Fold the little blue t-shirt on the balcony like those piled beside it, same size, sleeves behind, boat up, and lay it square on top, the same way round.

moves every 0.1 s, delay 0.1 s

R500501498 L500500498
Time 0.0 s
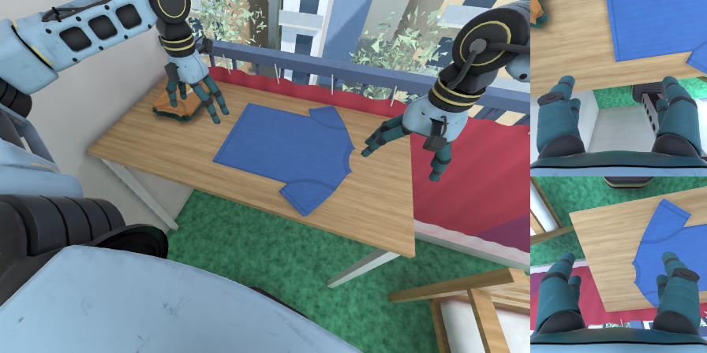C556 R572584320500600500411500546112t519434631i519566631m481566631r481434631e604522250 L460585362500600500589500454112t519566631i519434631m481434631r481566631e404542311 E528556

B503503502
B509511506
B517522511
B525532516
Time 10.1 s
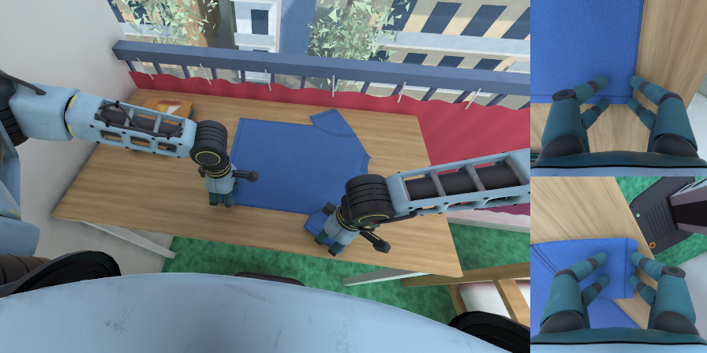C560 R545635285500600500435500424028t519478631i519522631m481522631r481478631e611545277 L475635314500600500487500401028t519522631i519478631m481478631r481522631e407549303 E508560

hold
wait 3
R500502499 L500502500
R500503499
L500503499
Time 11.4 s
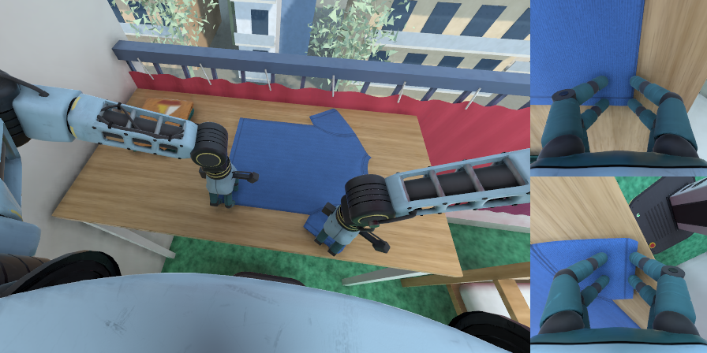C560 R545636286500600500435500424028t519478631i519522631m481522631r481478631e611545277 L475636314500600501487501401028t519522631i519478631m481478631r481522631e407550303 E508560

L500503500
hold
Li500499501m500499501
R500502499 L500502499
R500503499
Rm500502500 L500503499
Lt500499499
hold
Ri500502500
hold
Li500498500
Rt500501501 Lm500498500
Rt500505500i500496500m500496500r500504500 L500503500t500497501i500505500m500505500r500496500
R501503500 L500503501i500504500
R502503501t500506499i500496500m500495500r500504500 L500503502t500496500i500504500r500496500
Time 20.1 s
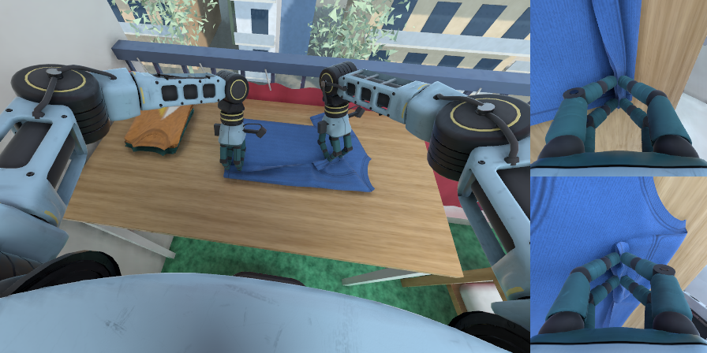C560 R554632346516593467539464415000t518495631i519510630m481509629r481495629e573557297 L479633336495591458488458410000t519506632i519490631m481492632r481508632e428557311 E508560

R499484486501505501500 L500497496502500500500
R499483484502506501500 L500497495
R499483482502507501500 L500497495502500500500e497493500
R499483480502507501500 L499497494
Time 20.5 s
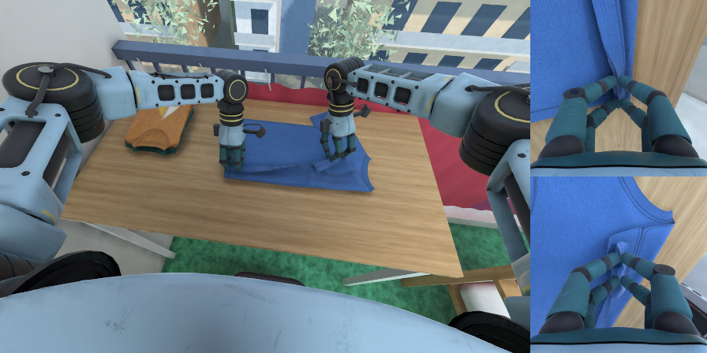C560 R554626341513594468533466412000t518495631i519510630m481509629r481495629e581552295 L478632335495591460488460409000t519506632i519490631m481492632r481508632e426556311 E508560

R498485479502507501500 L499497494502500500500
R498487477502508501500 L499497493502500500500
R498489475502508502500 L499498493503500500500
R497491471502508501500 L499498491503500500500
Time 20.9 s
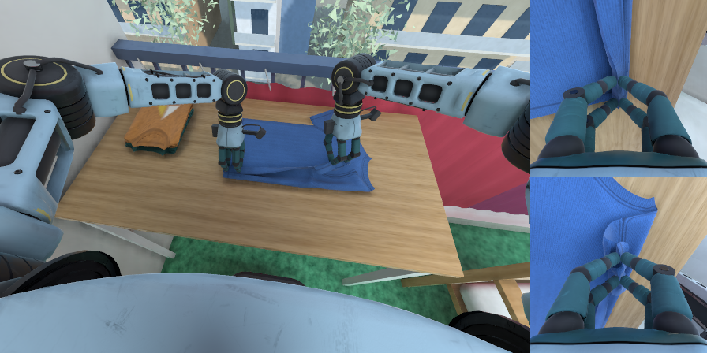C560 R553621334509595471526469408000t518495631i519510630m481509629r481495629e591546292 L478630334495593462488462408000t519506632i519490631m481492632r481508632e424553311 E508560

R496493467502509501500 L499498490503500500500
R496495464502509501500e522488485 L499497488503500500500
R496496464502509501500 L498498488503500500500
R497497469503509501500 L498498490503500499500
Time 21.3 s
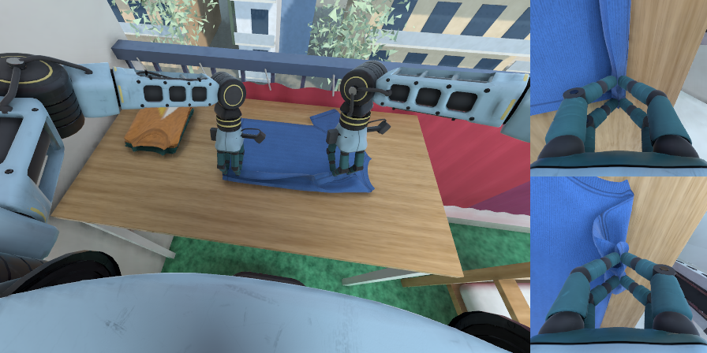C560 R552618323505596473516473405000t518495631i519510630m481509629r481495629e599543286 L478630330495594466488466407000t519506632i519490631m481492632r481508632e421552310 E508560

R497498477502508501500 L499499492503500499500
R498501490500503500500 L499500496501500500500
R500505501498497500500 L500502500498500500500
R501509512497493499500 L500503502497500500500
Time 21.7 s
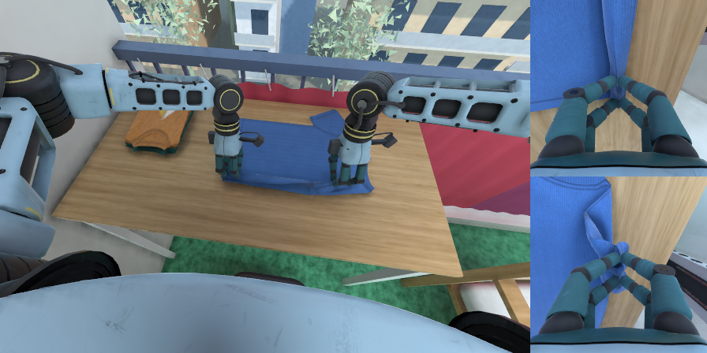C560 R551618316502597475510475404000t518495631i519510630m481509629r481495629e605541283 L477629329496595469487469406000t519506631i519490631m481492632r481508632e418551309 E508560

R502512518496492499500 L501504504496500500500
R503514522496491499500 L501504504497500501500
R503515522497491500500 L501504504497500501500
R503514521498492500500 L501503504497500501500
